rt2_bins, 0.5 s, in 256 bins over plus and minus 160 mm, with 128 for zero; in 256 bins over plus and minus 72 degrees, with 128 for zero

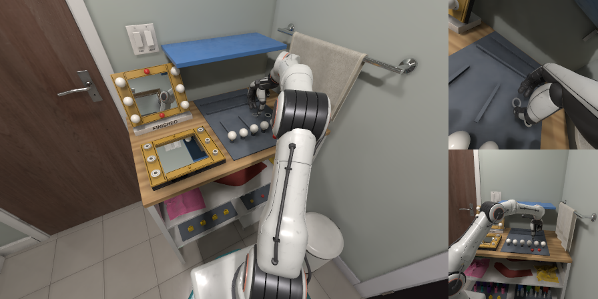R 743 -308 60, -1 0 -100, 100 5 -1, 40, tips 21 36 177, 34 97 178, 9 97 178, -14 57 94, -31 56 84. Base. Head -20 45. Camera 19 128 584, 67 -24 -71, -34 -94 0

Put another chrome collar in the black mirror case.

0 128 129 107 128 128 128 180 128 128 128 128 128 128 128 128 128 128 128 128 128 128 128 128 128 128 128 128
